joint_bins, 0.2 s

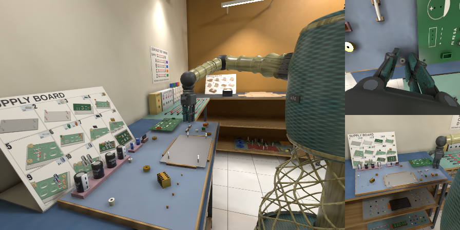R joints 109 64 63 124 -89 -78 8, 600 -295 41, 1 0 -100, 77 -64 0, 26. Torso joints 556. Base. Camera 627 648 300, 7 -97 -24, -100 -6 -5

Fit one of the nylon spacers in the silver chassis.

128 128 127 128 127 129 128 58 128 128 128 128
